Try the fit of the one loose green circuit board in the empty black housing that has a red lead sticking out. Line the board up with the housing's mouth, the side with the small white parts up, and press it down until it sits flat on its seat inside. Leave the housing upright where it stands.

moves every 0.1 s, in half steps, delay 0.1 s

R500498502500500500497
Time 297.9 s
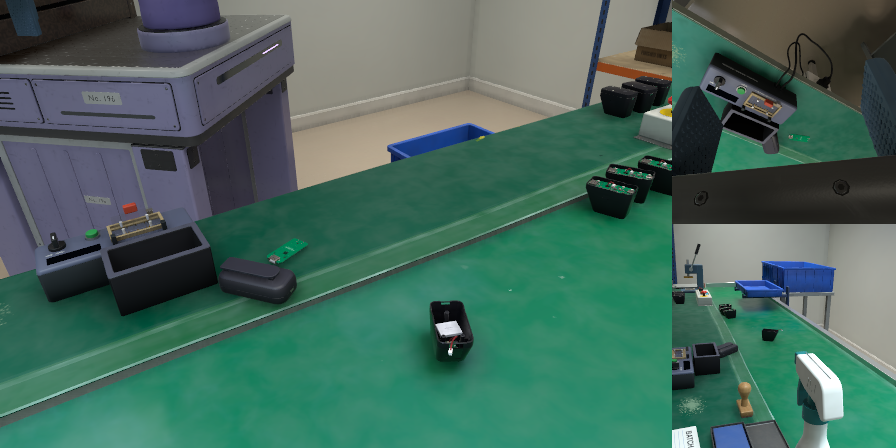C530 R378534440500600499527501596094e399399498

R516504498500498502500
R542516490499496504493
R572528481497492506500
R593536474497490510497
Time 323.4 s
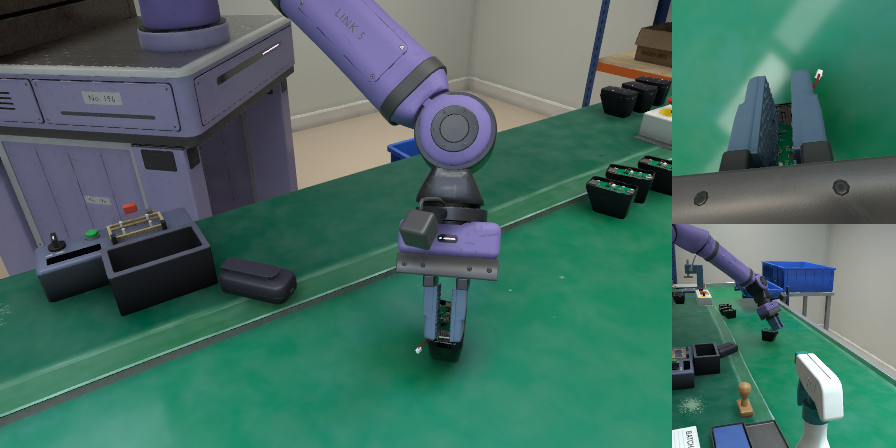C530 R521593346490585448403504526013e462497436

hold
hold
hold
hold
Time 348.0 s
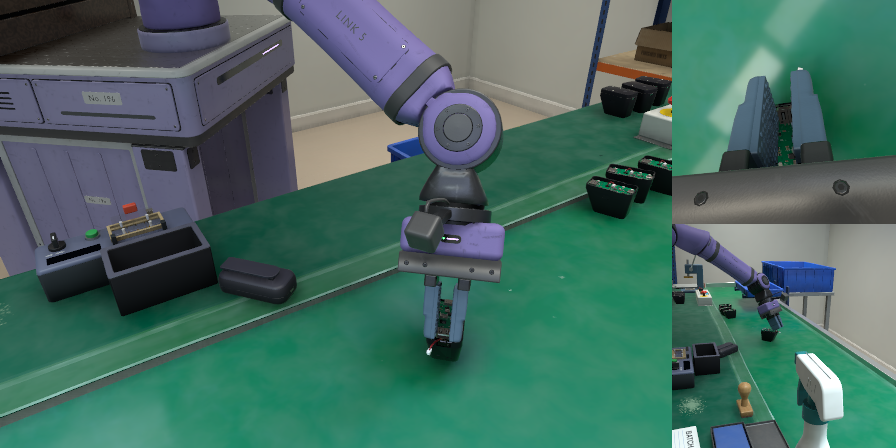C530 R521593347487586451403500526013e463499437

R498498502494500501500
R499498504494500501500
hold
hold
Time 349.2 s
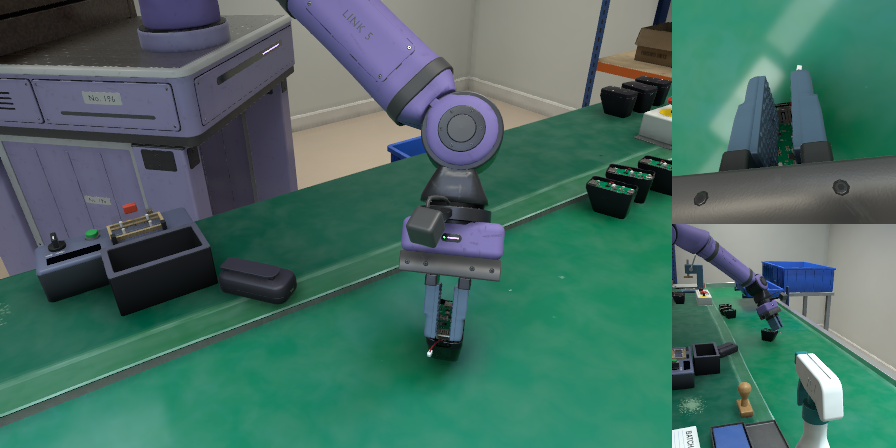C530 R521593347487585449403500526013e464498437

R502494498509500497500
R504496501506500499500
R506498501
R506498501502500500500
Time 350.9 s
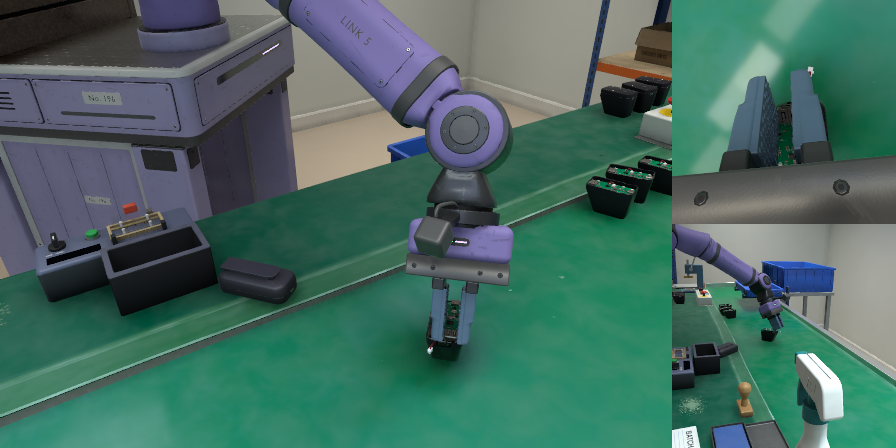C530 R522593346487588454403500526013e464502437

R495496503
R495496503
R495496503
R495496503
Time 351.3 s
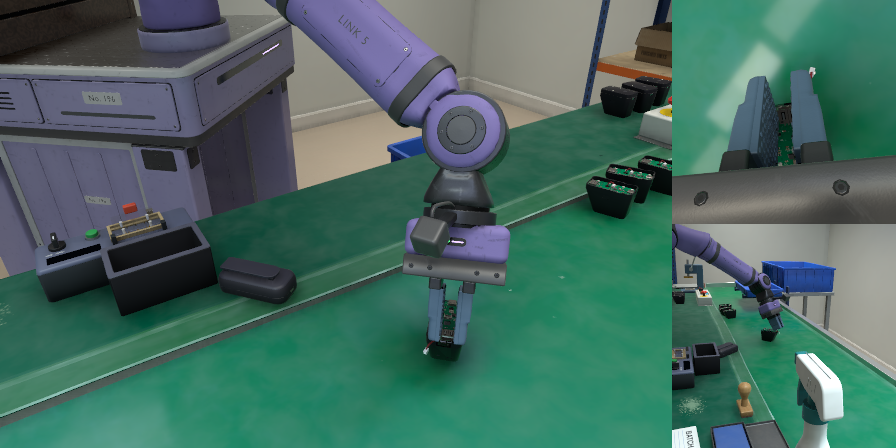C530 R522593346487588454403500526013e464501437

R495496503
hold
hold
R498496502
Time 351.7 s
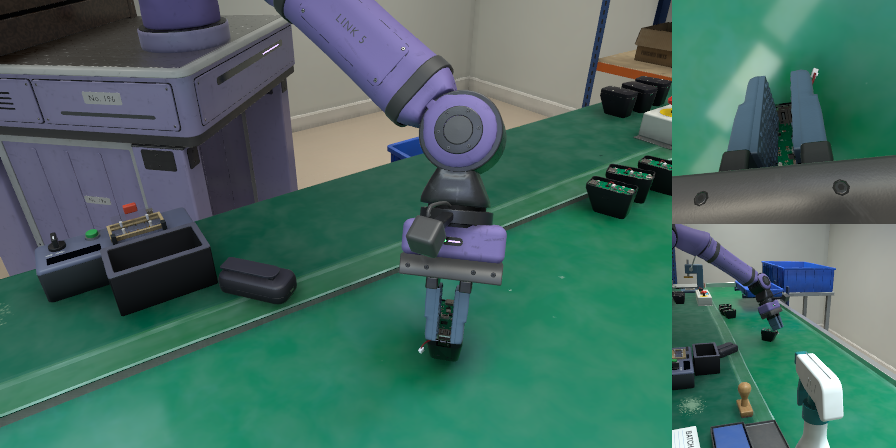C530 R521593346487588454403500526013e463500436

hold
hold
hold
hold
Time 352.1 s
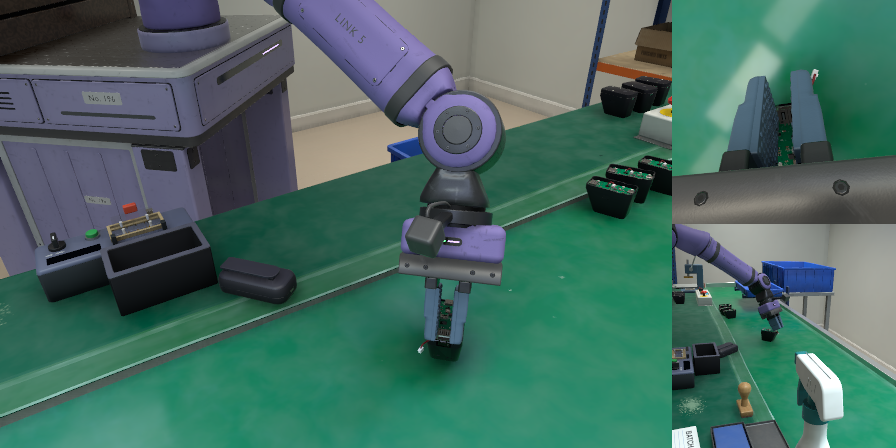C530 R521593346487588454403500526013e463500436

R499496504496500499500
R499496504494500501500
R499496504494500501500
R498496502494500501500
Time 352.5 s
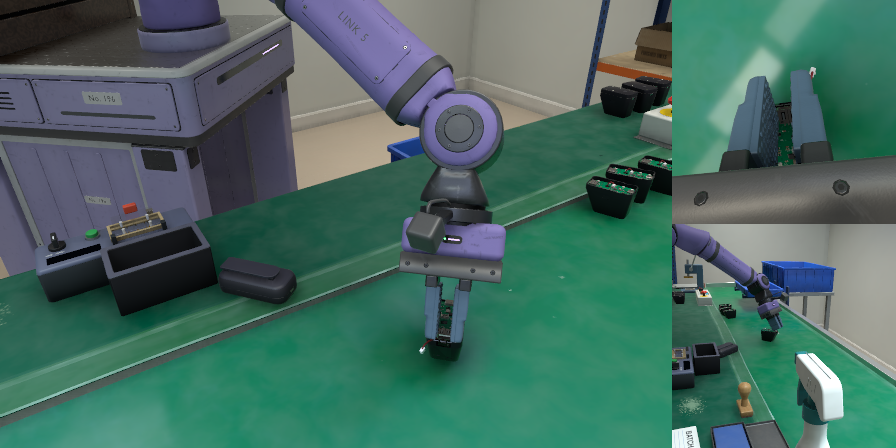C530 R521593347487586451403500526013e464499437

R498496502494500501500
R499498504494500501500
R499496504496500501500
hold
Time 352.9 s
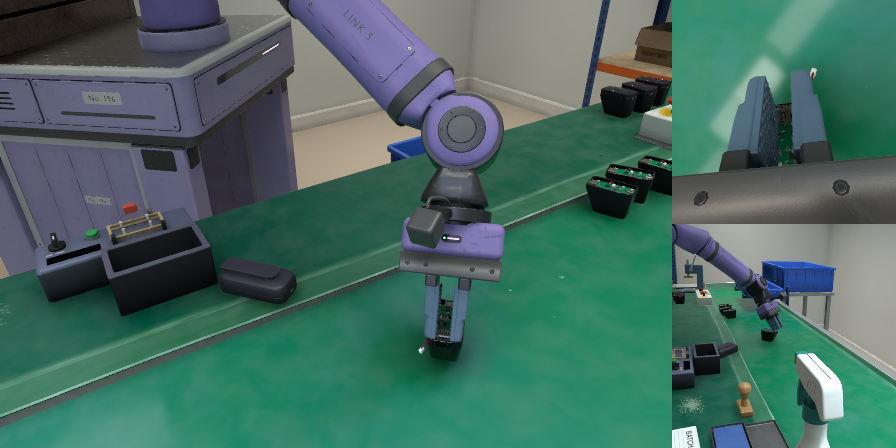C530 R521593347486584447403500526013e465497437

R499496504
hold
hold
hold
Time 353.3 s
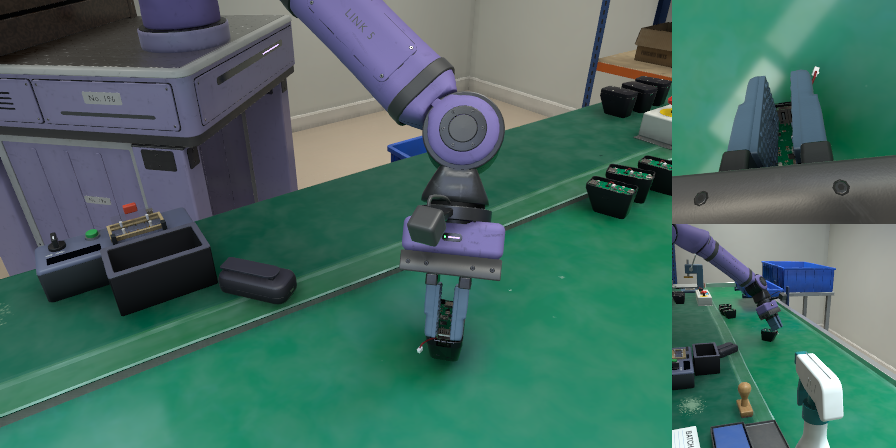C530 R521593347486584447403500526013e465497437

hold
hold
hold
hold
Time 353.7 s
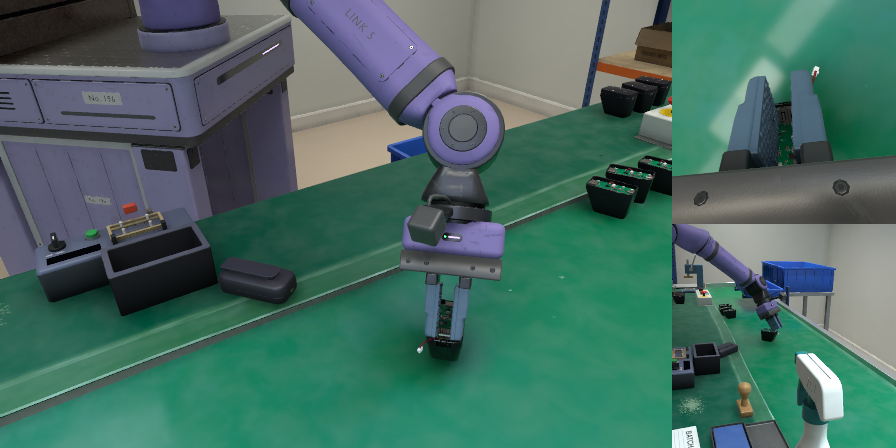C530 R521593347486584447403500526013e465497437

R500498502502500500500
hold
R498498502502500498500
R498498502
R498500502
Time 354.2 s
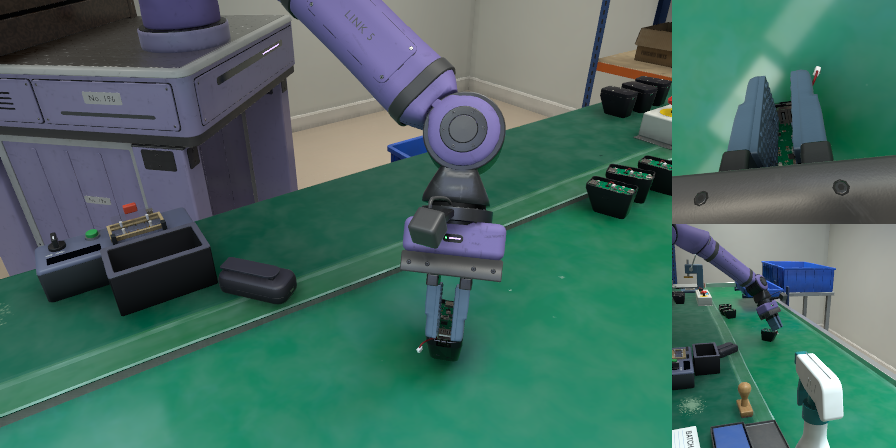C530 R521593347486585449403500526013e465498437

hold
R499500504
hold
hold
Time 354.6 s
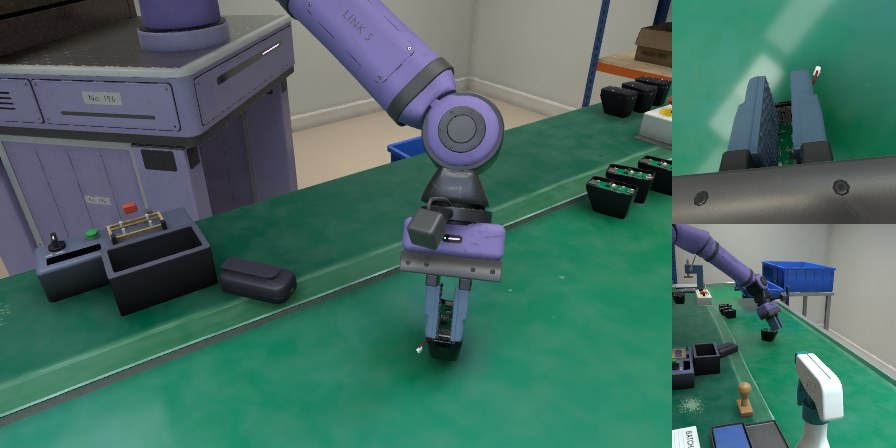C530 R521593347486585449403500526013e465498437

hold
R498500502
hold
hold
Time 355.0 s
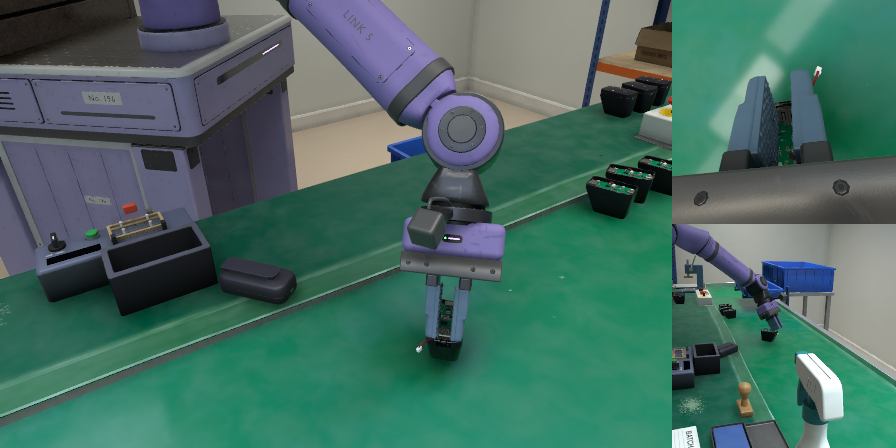C530 R521593347486585449403500526013e465498437

hold
R498502502
hold
hold
R497502504
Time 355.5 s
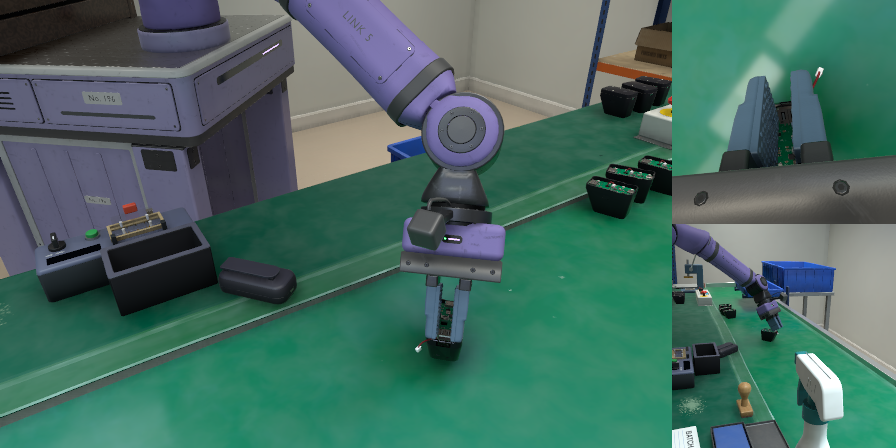C530 R521593347487585449403500526013e465498437

hold
R498502502
hold
R498504502
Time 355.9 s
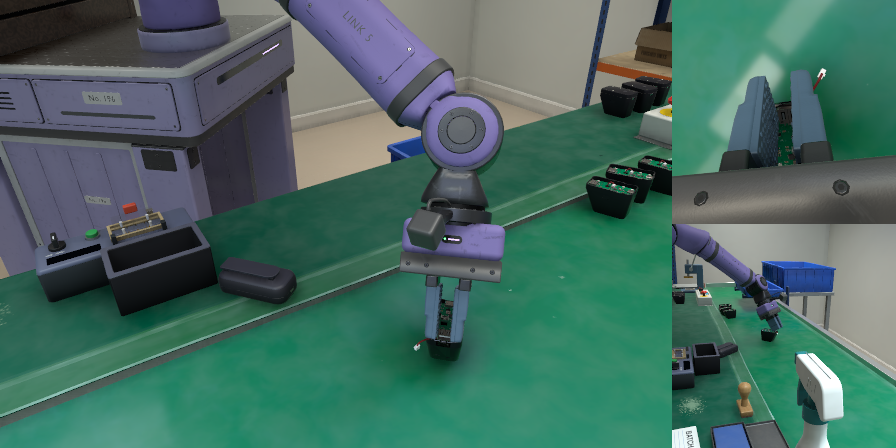C530 R521593347487585449403500526013e465498437

hold
hold
hold
hold
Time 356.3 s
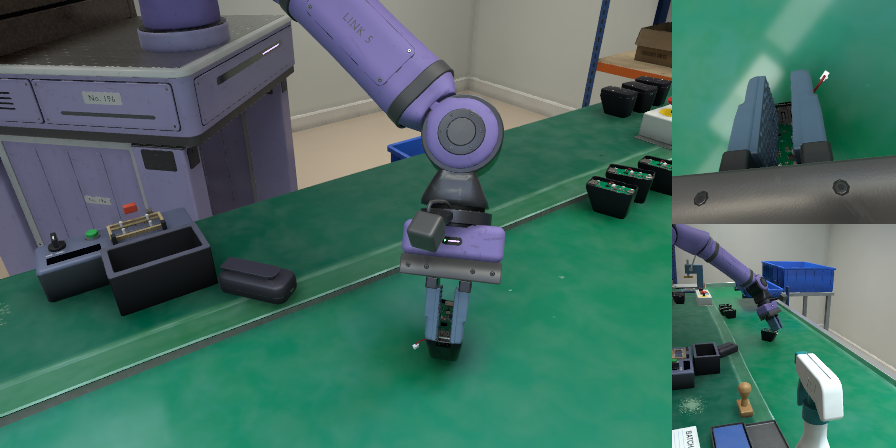C530 R521594347487585449403500526013e465499437

hold
hold
hold
hold
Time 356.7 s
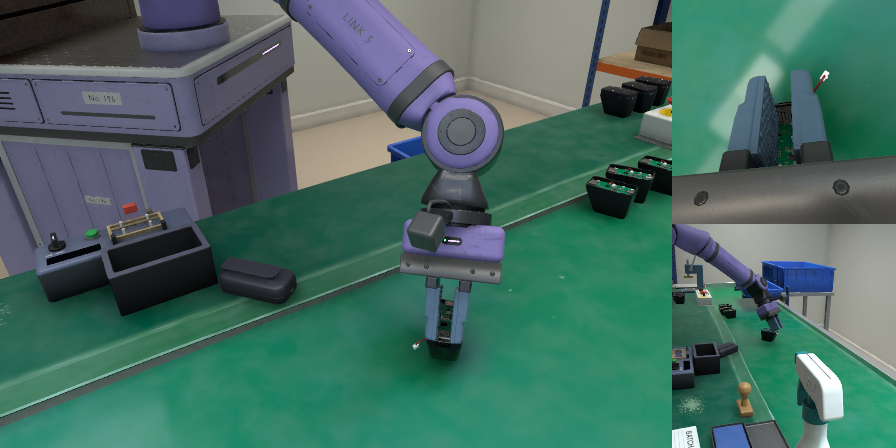C530 R521594347487585449403500526013e465499437

R497500504
R499498504
R500496502
R500496502500500500510
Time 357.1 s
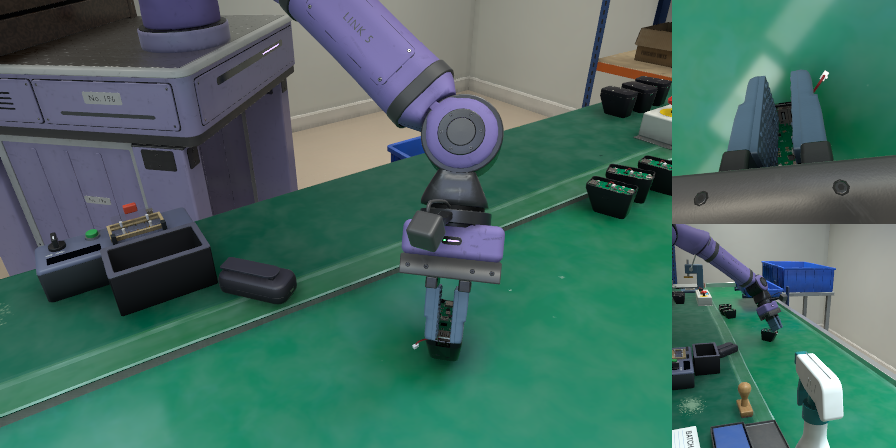C530 R521594347486585449403500526013e465498437

R498496502500500500504
R497496504
R497492504
R500488502502500498504
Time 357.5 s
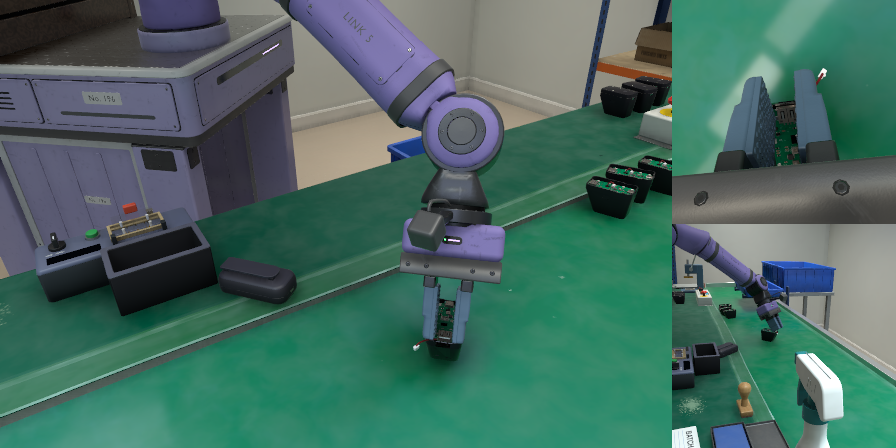C530 R521593347486585449403500526017e465498437

R500486502
R500486502502502500500
hold
R498494502
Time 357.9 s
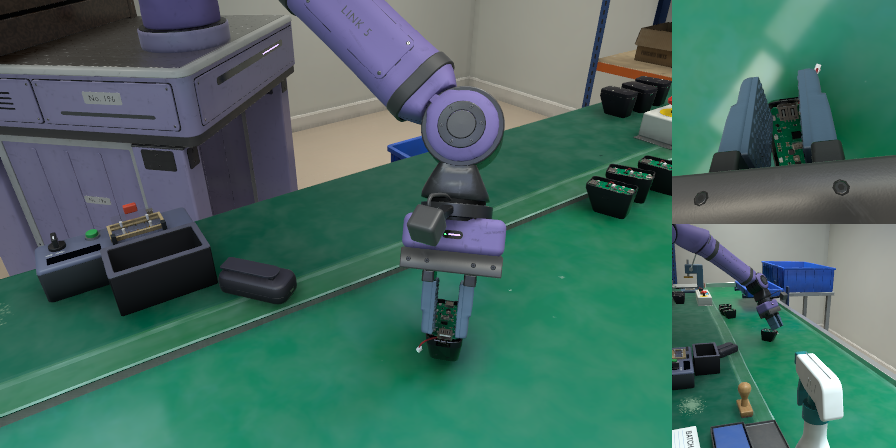C530 R521591347486586451404500527021e464497437

R497496504
hold
R500496502498500500479
R499496506
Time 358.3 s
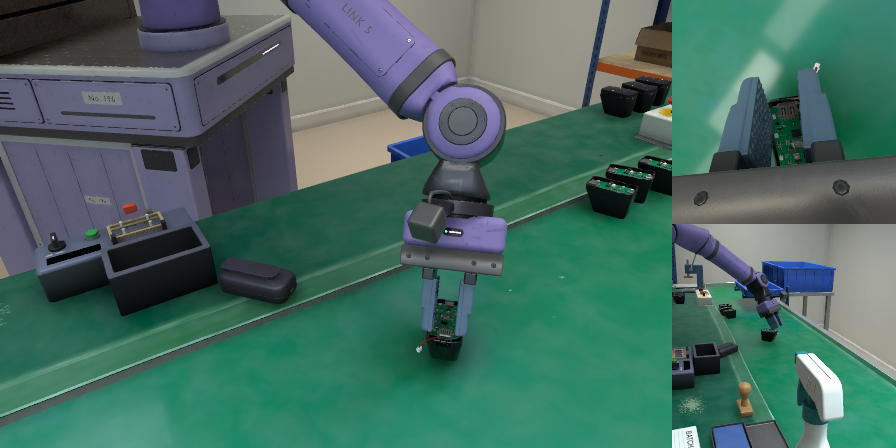C530 R521591347486586450404500527021e464497437

R500496512496500499500
R502498514496500501500
R504502515496500501500
R502504510
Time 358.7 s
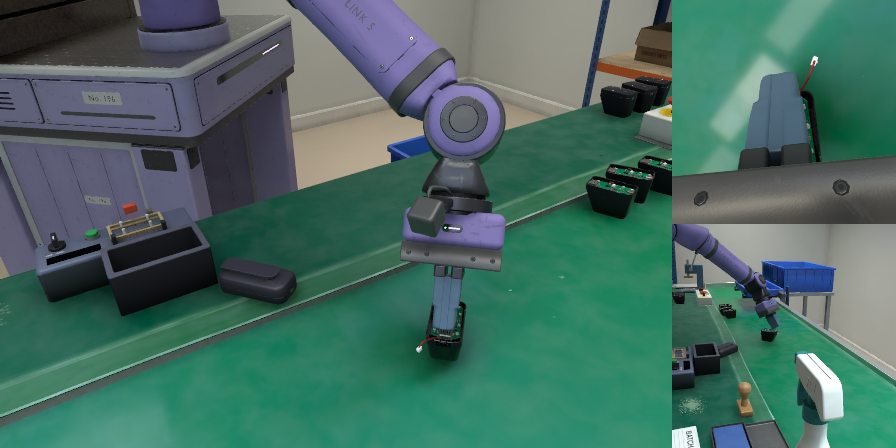C530 R522592349486584448404500527000e466495438

R499504506
R499502504e496510497
R500502502
hold
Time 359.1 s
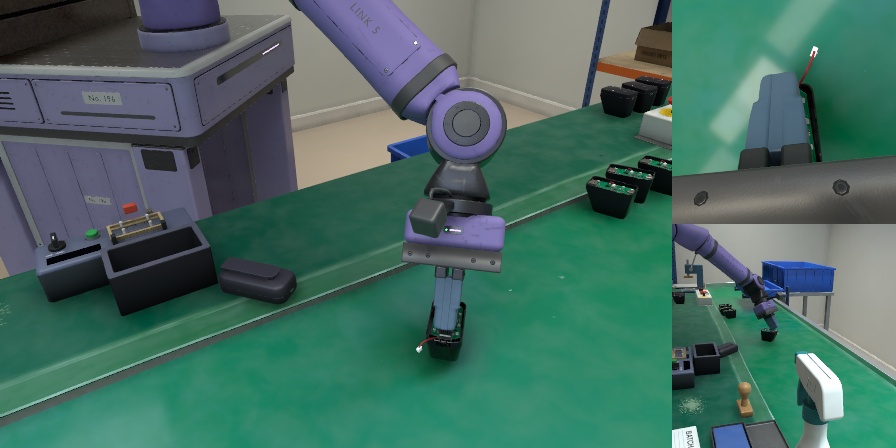C530 R522593350486584448404500527000e465496438

hold
R499498504
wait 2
R498500502
hold
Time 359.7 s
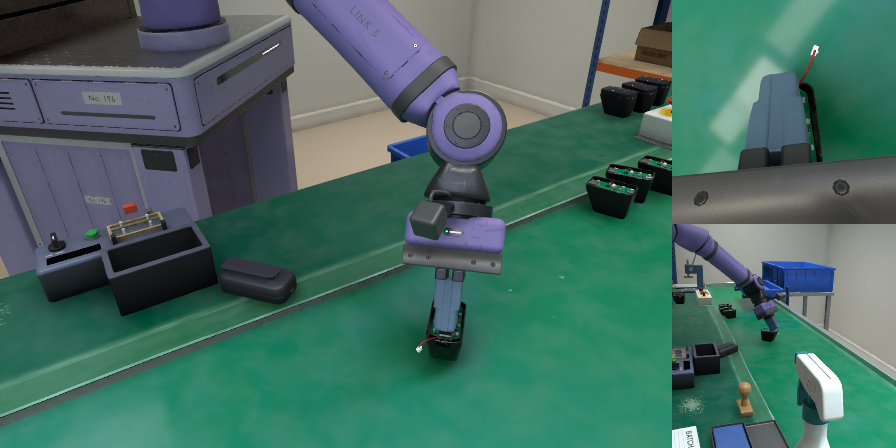C530 R522593350486584448404500527000e465496438

hold
hold
R498500502
R500502502
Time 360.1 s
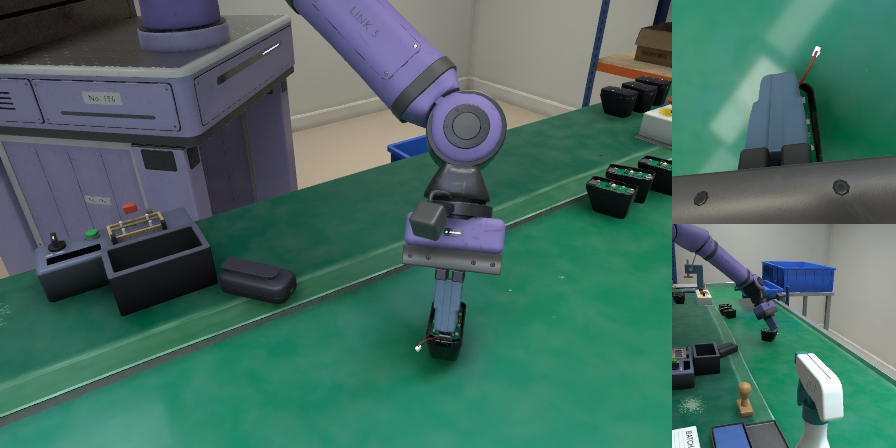C530 R522594350486584448404500527000e465496438

hold
hold
R497502504
hold
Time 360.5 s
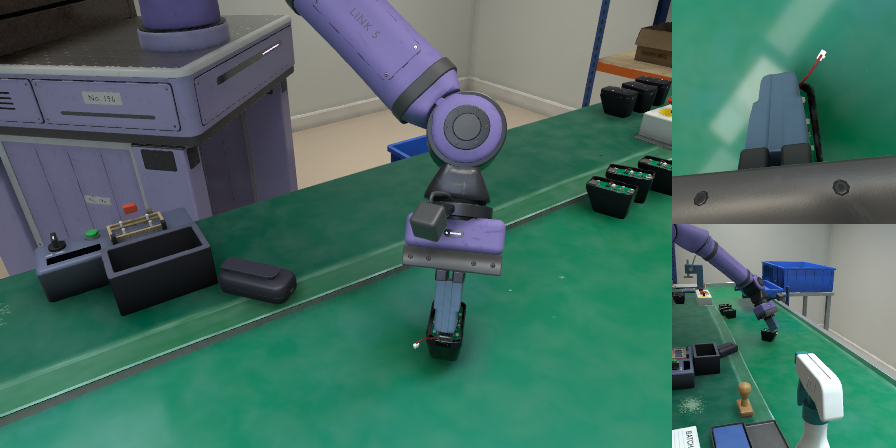C530 R522594350486584448404500527000e465496438

hold
hold
R500500502
R500500502
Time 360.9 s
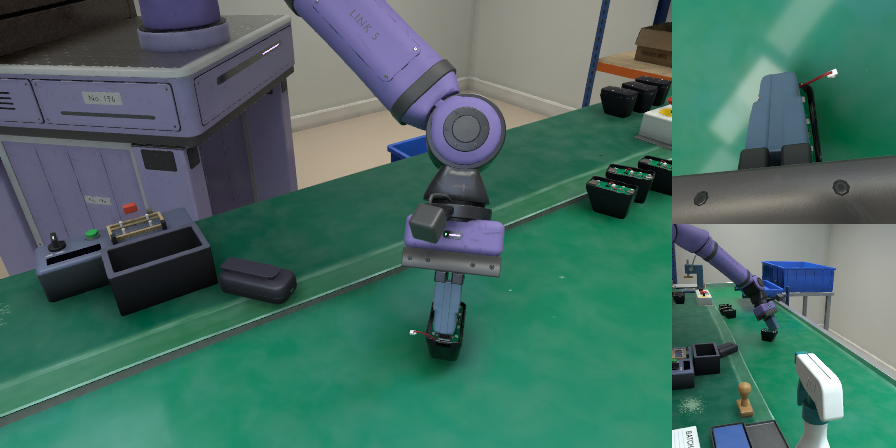C530 R522594350486584448404500527000e465496438

hold
hold
R498500502
hold
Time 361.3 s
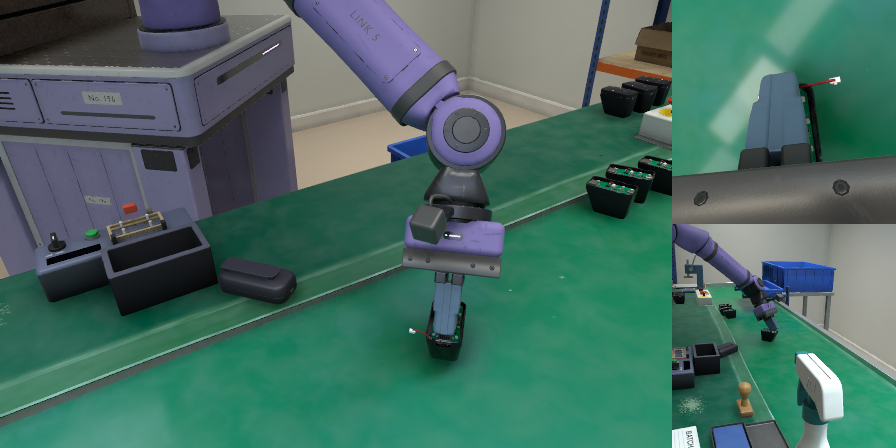C530 R522595350486584448404500527000e465497438

hold
R499500504
hold
R499502504
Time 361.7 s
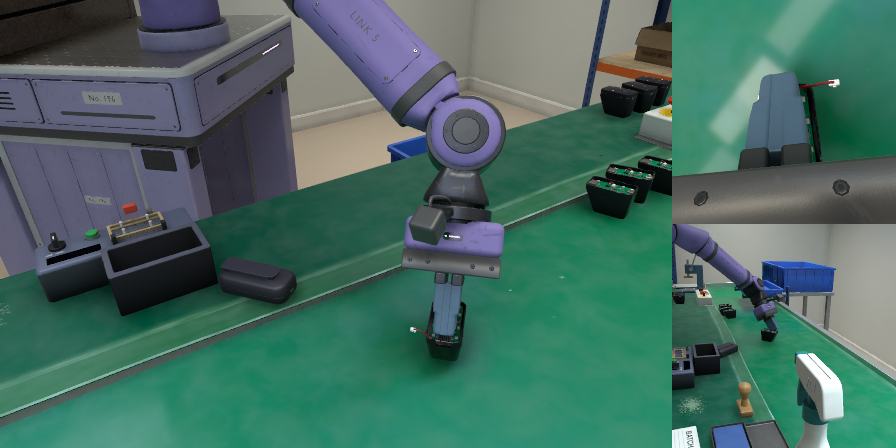C530 R522595350486584448404500527000e466497438

hold
hold
R497504504
hold
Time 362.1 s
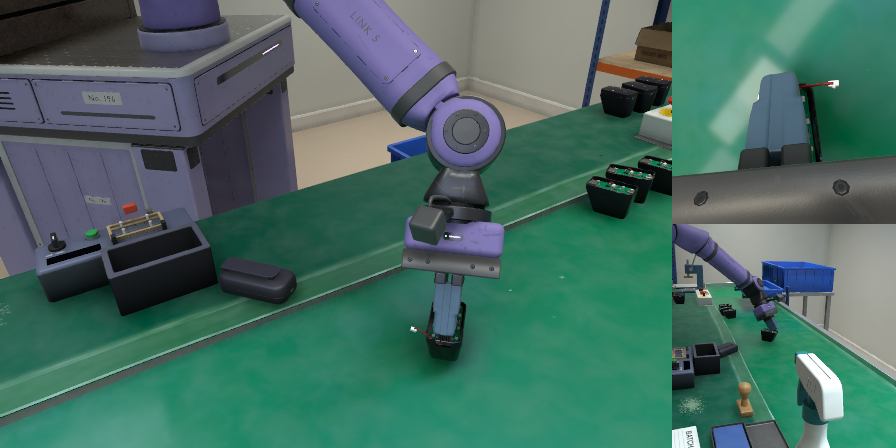C530 R522595350486584447404500527000e466497438

R497506504
hold
hold
hold
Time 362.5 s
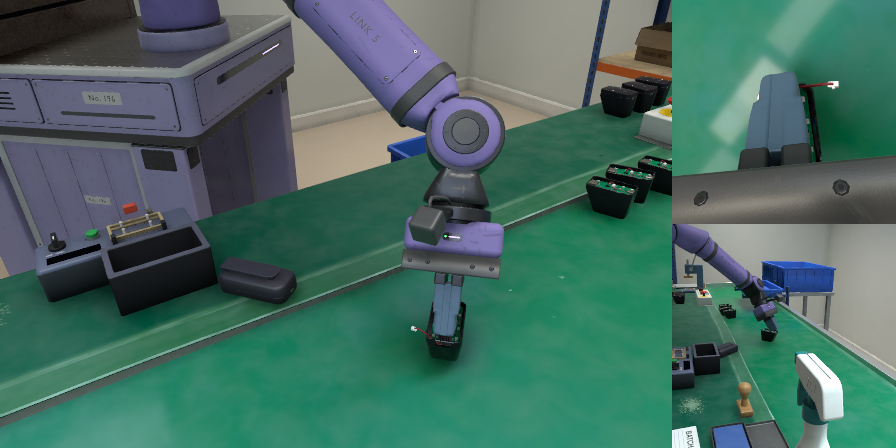C530 R522595350486584447404500527000e466497438

R497506504
hold
hold
hold
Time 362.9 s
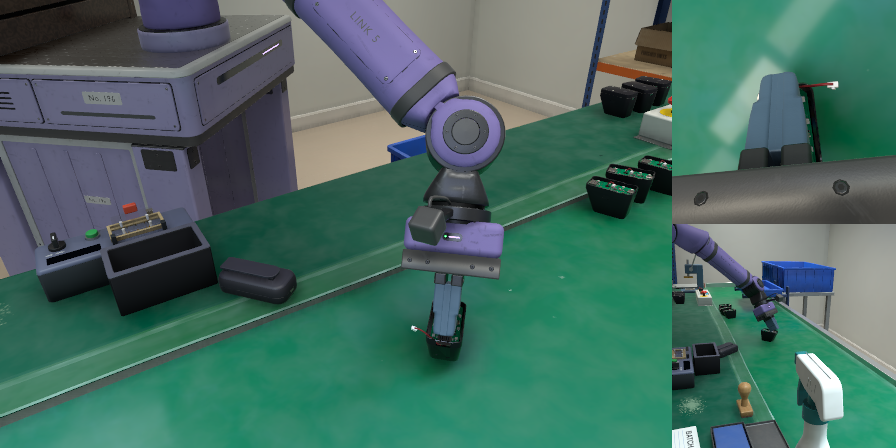C530 R522595350486584447404500527000e466497438

hold
hold
hold
hold
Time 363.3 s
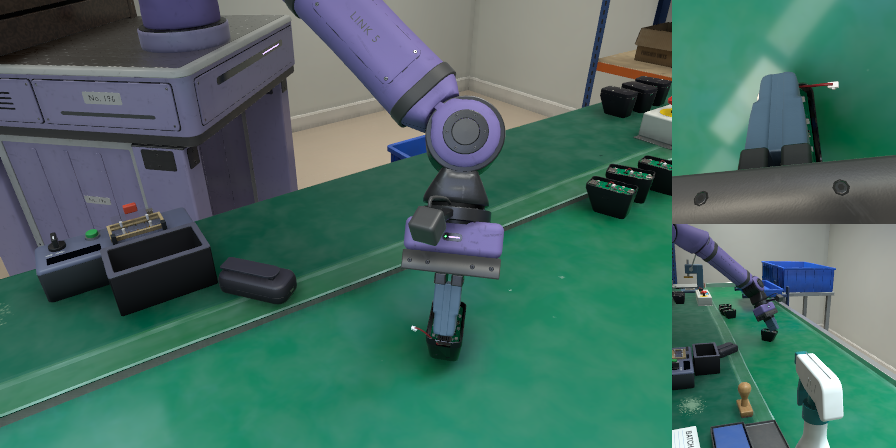C530 R522595350486584447404500527000e466497438

hold
hold
hold
hold
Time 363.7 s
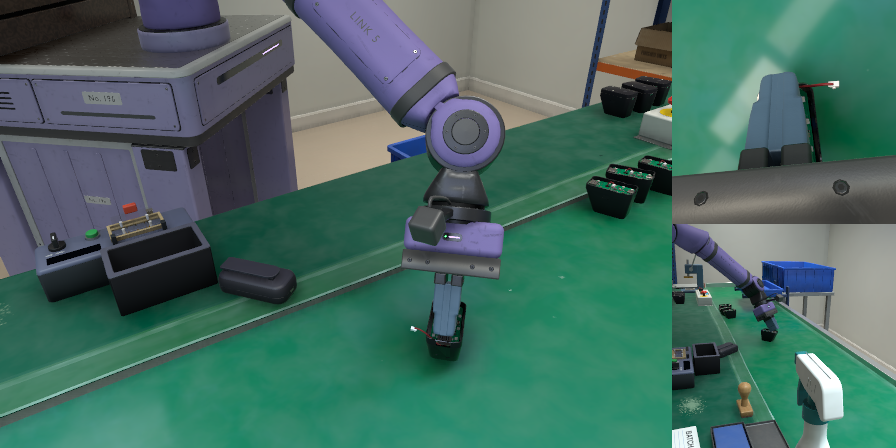C530 R522595350486584447404500527000e466497438

hold
hold
hold
hold
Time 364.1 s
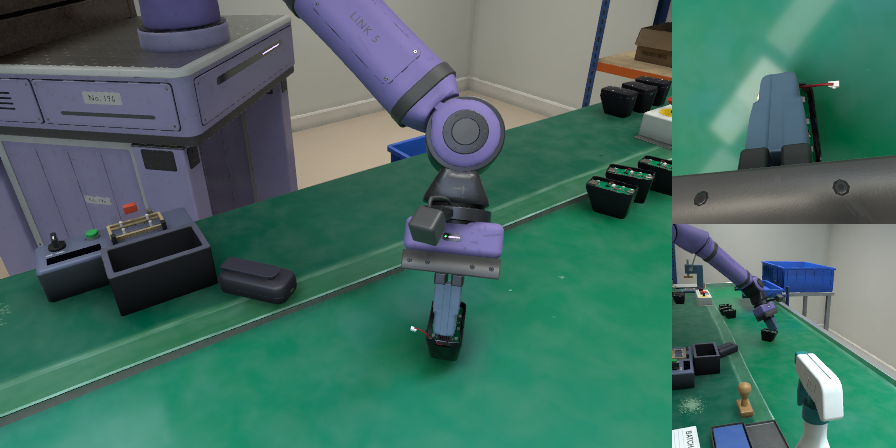C530 R522595350486584447404500527000e466497438

hold
hold
hold
hold
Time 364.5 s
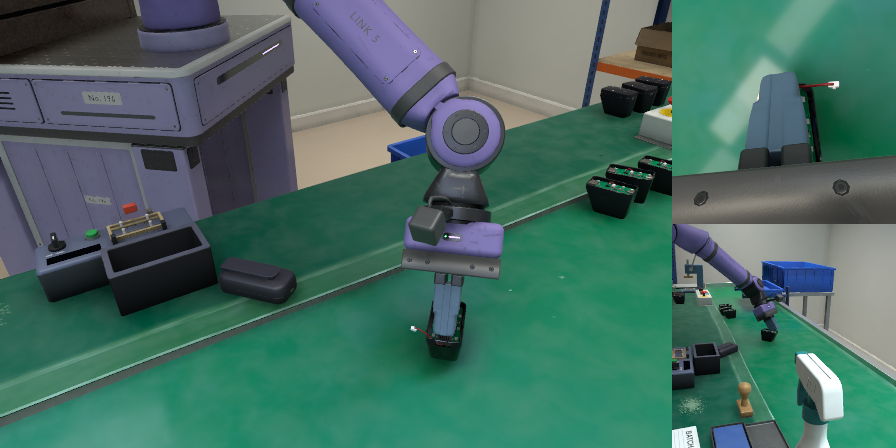C530 R522595350486584447404500527000e466497438

hold
hold
hold
hold
hold
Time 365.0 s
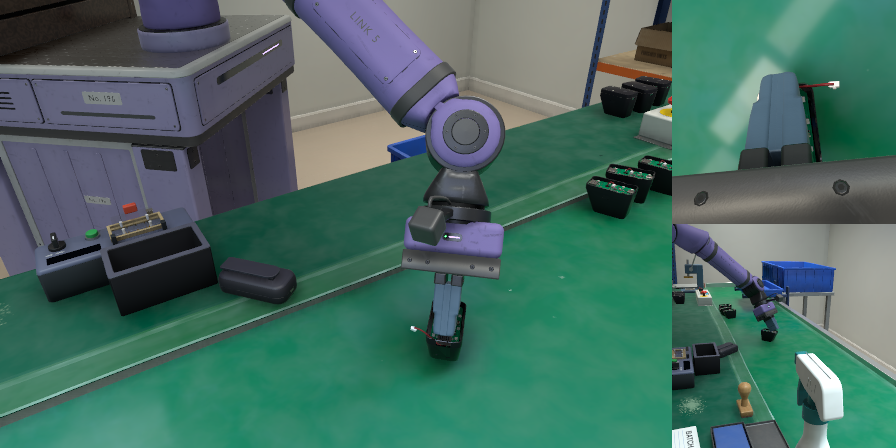C530 R522595350486584447404500527000e466497438

hold
hold
hold
hold
hold
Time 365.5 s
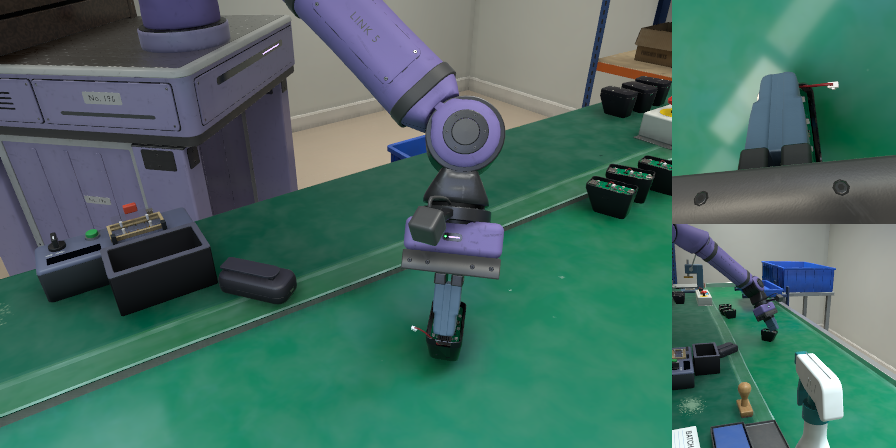C530 R522595350486584447404500527000e466497438

hold
hold
hold
hold
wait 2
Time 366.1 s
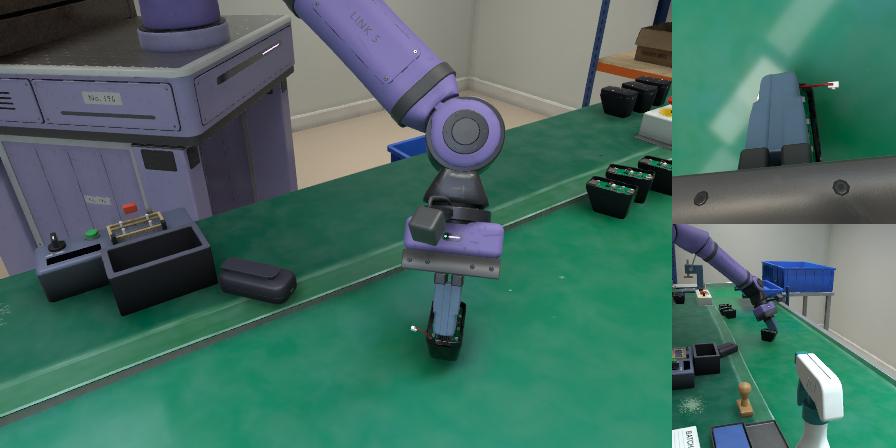C530 R522595350486584447404500527000e466497438

hold
hold
hold
hold
